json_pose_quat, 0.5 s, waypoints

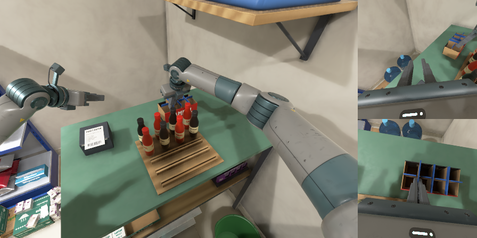R 817 -21 942, 34 15 -93, 40 -92 0, 2. L 738 288 1066, 77 -29 -57, -34 -94 1, 27. Base. Head -5 42. Camera 140 -5 1461, 74 -6 -67, -8 -100 0
{"right": {"position": [0.817, -0.021, 0.942], "rotation": [0.040, -0.961, -0.200, -0.185], "gripper": 0.002}, "left": {"position": [0.738, 0.288, 1.066], "rotation": [0.084, 0.872, -0.153, 0.457], "gripper": 0.027}, "base": [0.000, 0.000, 0.000], "head": [-0.080, 0.730]}

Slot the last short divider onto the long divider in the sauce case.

{"right": {"position": [0.816, -0.021, 0.925], "rotation": [0.037, -0.962, -0.196, -0.186], "gripper": 0.000}, "left": {"position": [0.738, 0.287, 1.067], "rotation": [0.082, 0.872, -0.156, 0.457]}, "head": [-0.068, 0.723]}
